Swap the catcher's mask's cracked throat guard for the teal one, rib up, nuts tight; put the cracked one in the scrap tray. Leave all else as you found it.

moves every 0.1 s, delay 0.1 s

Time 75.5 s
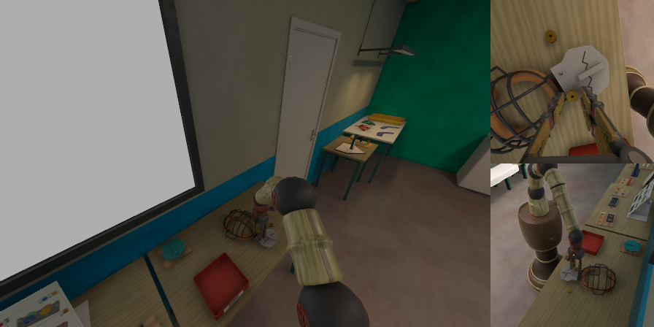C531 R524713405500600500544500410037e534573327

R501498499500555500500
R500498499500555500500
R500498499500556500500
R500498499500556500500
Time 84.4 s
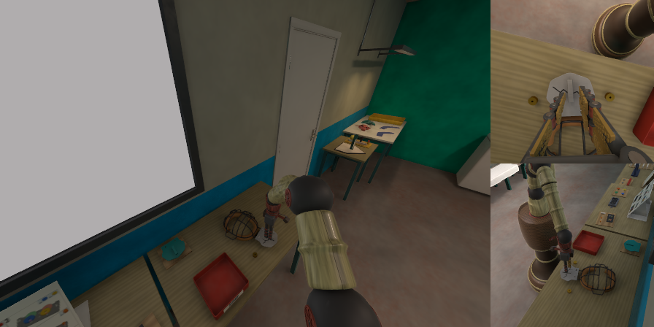C531 R539710402500600499449499414030e542570324

hold
R500498498
hold
hold
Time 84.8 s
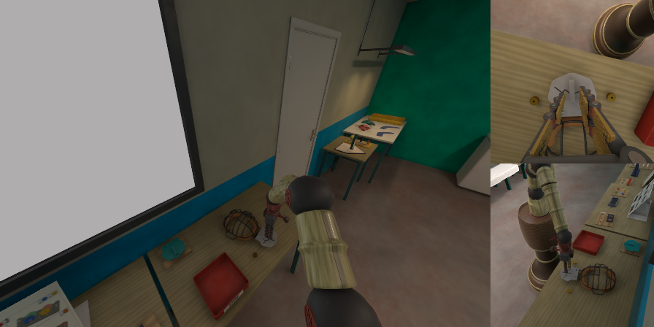C531 R540710403500600500449500414030e542570325

hold
hold
hold
R499499499
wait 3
R500506499
R500513499500500500477
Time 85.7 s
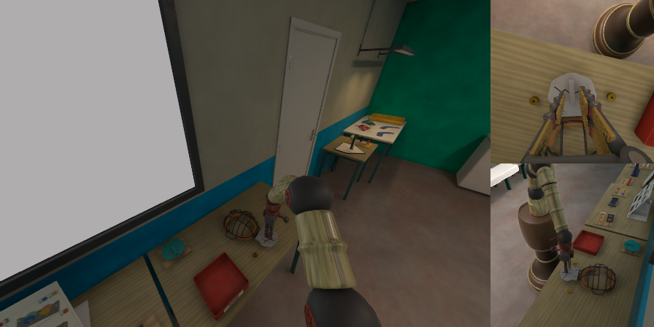C531 R539710403500600500449500414030e542570325

R500516499
R500512500
R500506499
hold
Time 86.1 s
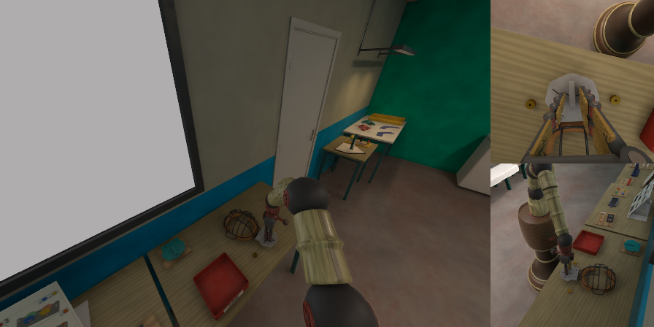C531 R539716403500600499449499414030e542574327

hold
hold
hold
hold
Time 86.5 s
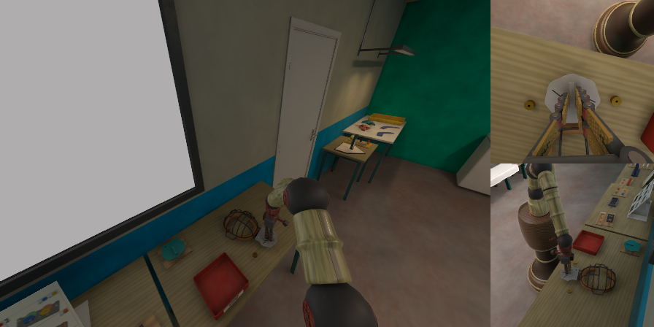C531 R539717403500600500449500414014e542574328

hold
hold
hold
hold
